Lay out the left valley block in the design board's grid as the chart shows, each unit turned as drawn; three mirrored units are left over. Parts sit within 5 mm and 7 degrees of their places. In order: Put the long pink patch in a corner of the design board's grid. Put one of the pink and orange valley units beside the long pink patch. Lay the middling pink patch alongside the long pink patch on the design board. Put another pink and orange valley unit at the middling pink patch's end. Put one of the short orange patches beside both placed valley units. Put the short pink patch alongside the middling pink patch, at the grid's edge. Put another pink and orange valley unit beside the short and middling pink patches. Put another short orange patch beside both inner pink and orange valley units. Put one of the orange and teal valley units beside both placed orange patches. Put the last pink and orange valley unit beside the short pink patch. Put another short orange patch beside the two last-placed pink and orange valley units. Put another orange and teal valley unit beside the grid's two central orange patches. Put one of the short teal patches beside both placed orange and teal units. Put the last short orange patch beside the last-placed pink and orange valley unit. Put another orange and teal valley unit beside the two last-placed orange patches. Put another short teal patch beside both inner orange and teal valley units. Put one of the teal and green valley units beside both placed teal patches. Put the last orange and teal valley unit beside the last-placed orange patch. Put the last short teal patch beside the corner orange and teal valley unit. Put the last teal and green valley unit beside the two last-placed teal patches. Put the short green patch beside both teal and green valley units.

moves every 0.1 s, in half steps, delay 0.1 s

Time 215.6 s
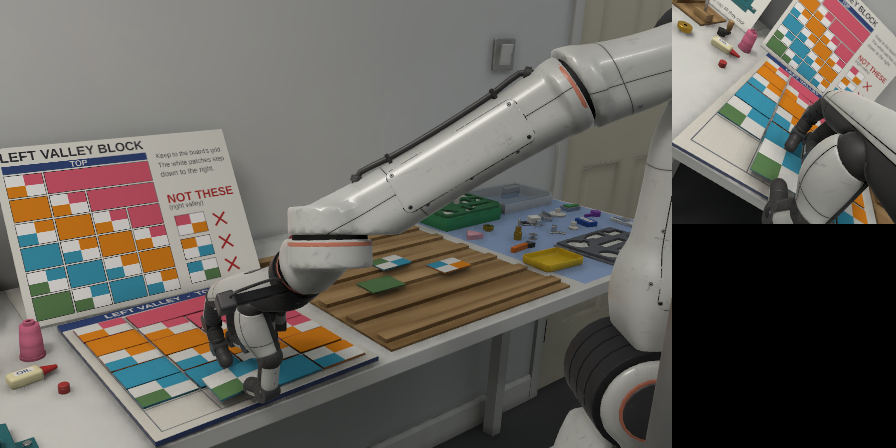C516 R470610444492599510439487578027t523532655i524597657m509563591r486560581l469558574e590502415

R503508503
R502508501
R500508500
R502508501
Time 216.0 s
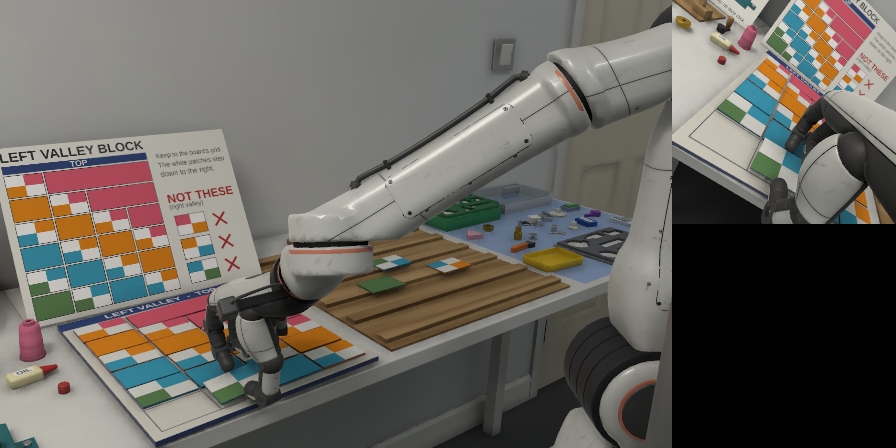C516 R470612444492599510439487578026t524533655i524598657m509563591r486560581l469558574e589502415

R502506501t500504499
Rt500501500i500499500
Rt500499500i500501500
R502500501t500498500
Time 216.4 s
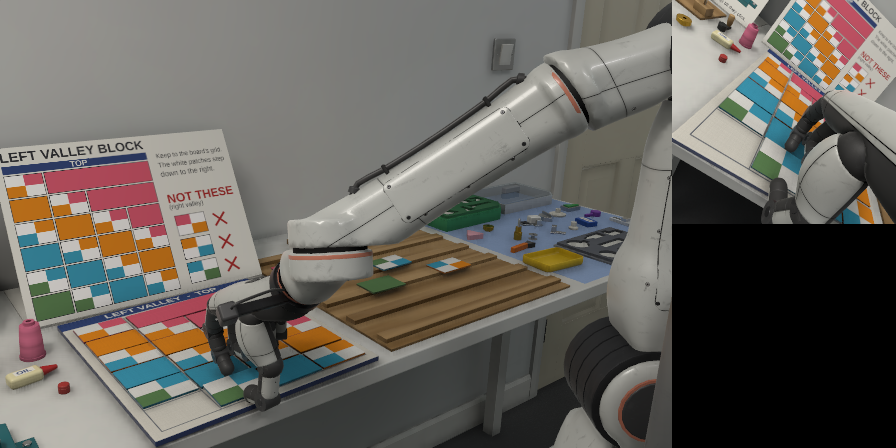C516 R470613444492599510439487578027t524533655i524598657m509563591r486560581l469558574e589502415

Rt500497500i500502500
Rt499497502i499503500
Rt499497502
Rt499497502
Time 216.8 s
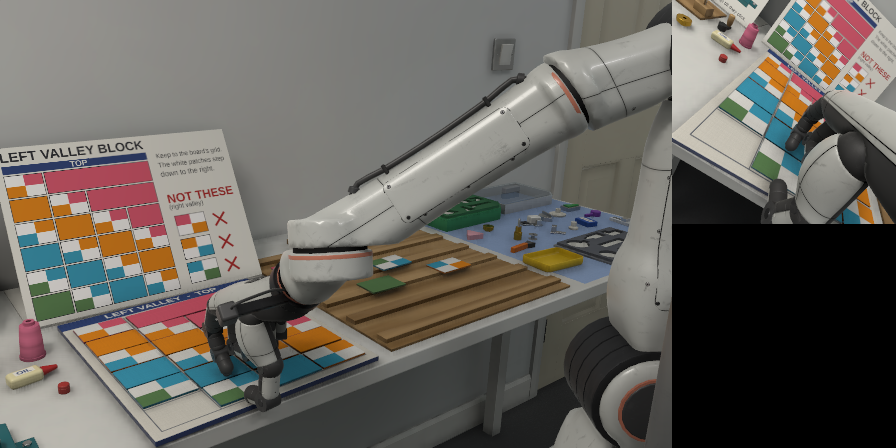C516 R470612444492599510439487578030t523531655i523601657m509563591r486560581l469558574e589502415

Rt499496502
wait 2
R504496501t500495501
R504488501t499492506i499504506m500500502r500499501l500500501
R504476506t499494506m500499507r500498506l501497504
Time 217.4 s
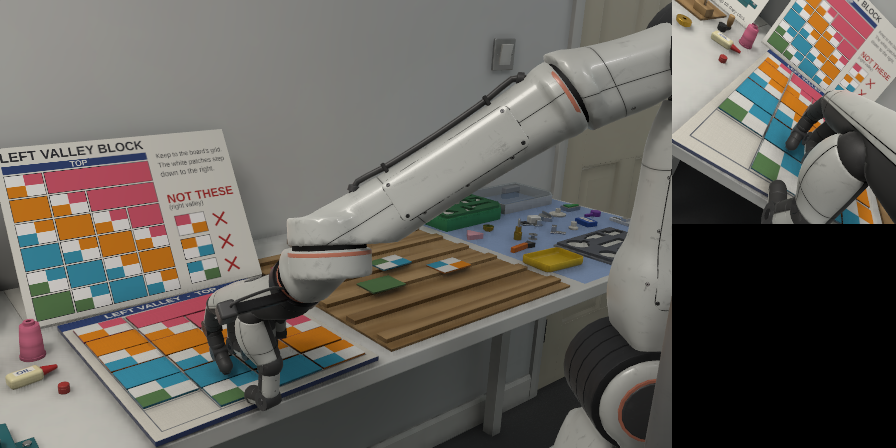C516 R470612444493599510439487578034t523528657i523602657m509563591r486560581l469558574e589502415

R508468518t497501503i499502503m500500508r500499506l501497505
R518466541498502499500t498504500m500500508r500499504l500499503
R529470565t499504499m500499507r500500503l500500502
R539478583496500499500t501502499r500500503l501499503
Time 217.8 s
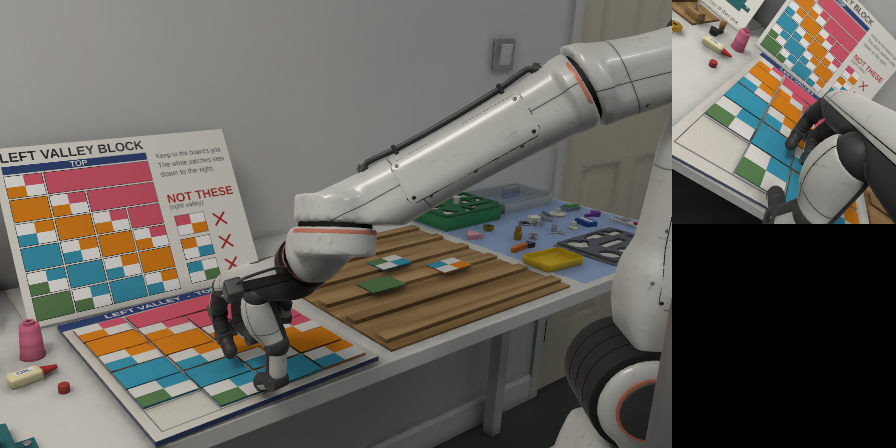C516 R473606450493599509440488579035t521527661i522605662m509563601r486558588l469556579e596503413

R545490594m500499503r500500503l501499504
R548496600499502497500r500500503
R551498601499504497500r500500503l500500502
R553498597499504497500r500499502l500501502
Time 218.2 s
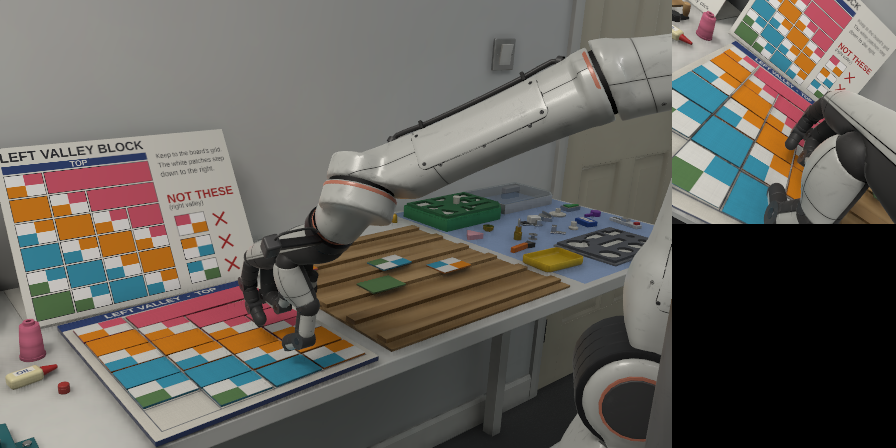C516 R482604470495600506439492579033t522528661i522605662m509561605r486558592l470555583e598503408

R554498595499502497500r500499502
R555498598499502497500
R557500599499502497500
R560500596500502496500
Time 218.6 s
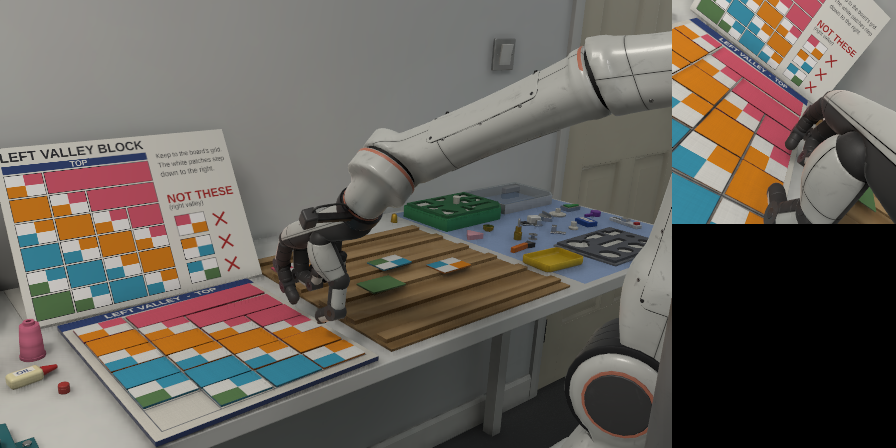C516 R493604491496600503440495580033t522528661i522605662m509561605r486557594l469556585e593503406

R562500596500502496500
R561502592499502497500
R563506593497502497500
R564508591498504495500
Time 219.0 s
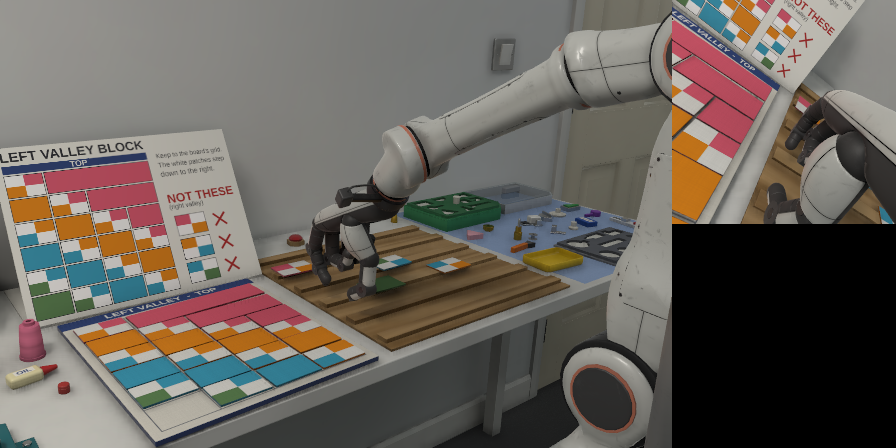C516 R505604511498600500440498580033t522528661i522605662m509561605r486557594l469556585e586502411

R565510589
R559508576501502496500
R551508562
R536506541501500498500
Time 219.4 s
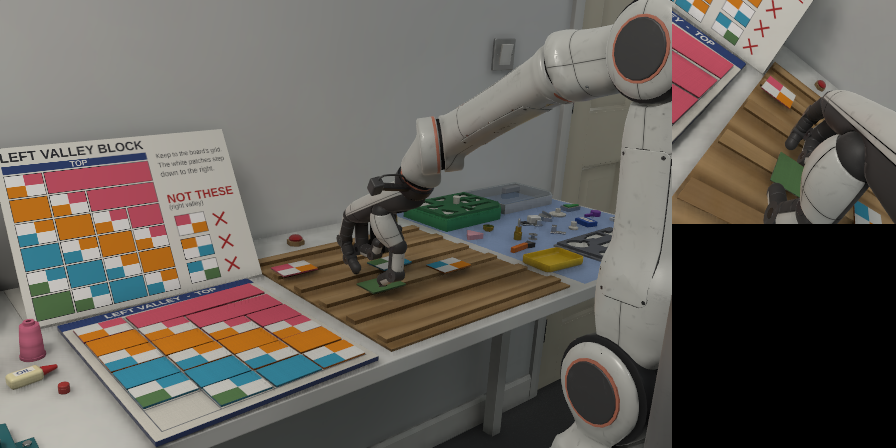C516 R518606529500600498441501581033t522528661i522605662m509561605r486557594l469556585e581502421

R519504522
hold
R502500501501502498500
R501500498
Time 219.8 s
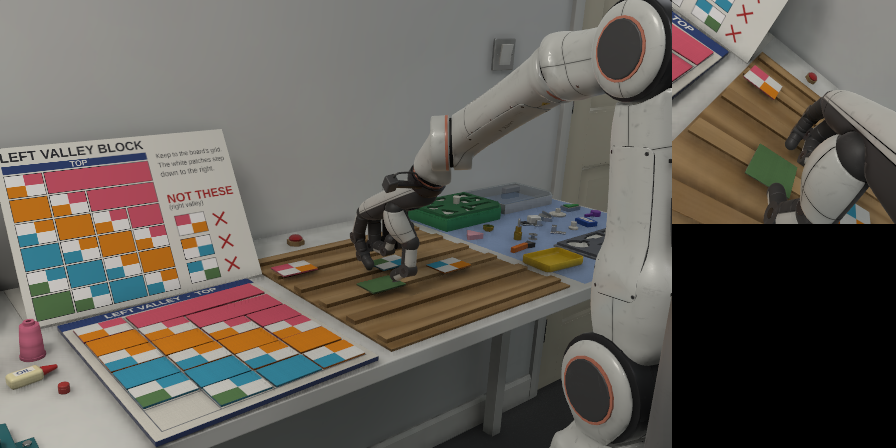C516 R522607533501600498441502581033t522528661i522605662m509561605r486557594l469556585e580502423

hold
hold
hold
R501512498
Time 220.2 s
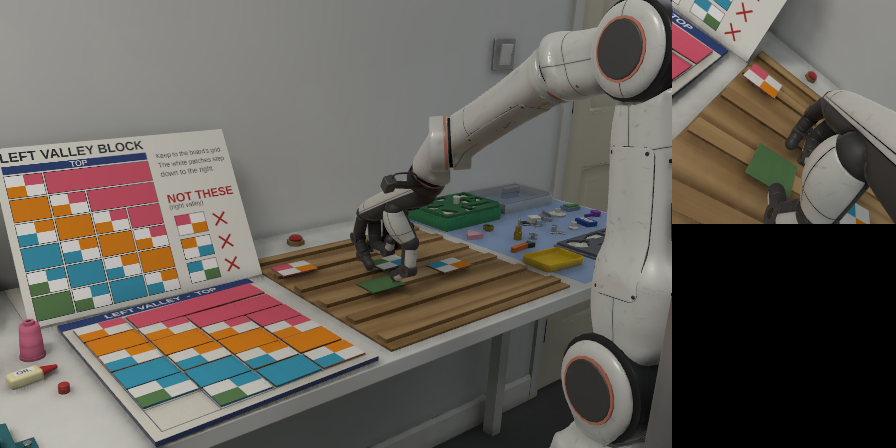C516 R522607533501600498442502581033t522528661i522605662m509561605r486557594l469556585e580502423

R501524498
R500524500
R500516500t501503496i501497495
R501512498t502505494i502495494
